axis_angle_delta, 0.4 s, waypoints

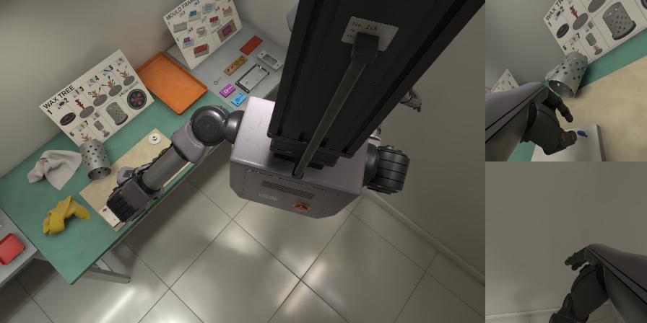R 584 -423 273, 6 -1 -100, 56 -83 4, 96, tips 15 -12 123, 26 105 124, 5 106 125, -16 106 122, -40 102 103. L -4 611 81, -13 13 -98, -4 -99 -13, 6, tips 15 -31 124, 22 -61 125, 5 -44 74, -11 -40 66, -27 -38 59. Base. Camera -347 65 1432, 39 7 -92, 27 -96 4

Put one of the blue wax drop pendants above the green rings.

right position: 0.0 0.0 0.0
left position: -0.1 -0.1 -3.2; rotation: -0.01 0.08 -1.00 0.4; gripper: 0.5; thumb: 0.0 -0.1 0.0; index: 0.0 0.0 0.0; middle: 0.0 0.0 0.0; ring: 0.0 0.0 0.0; little: 0.0 0.0 0.0
base: 0.0 0.0 0.0
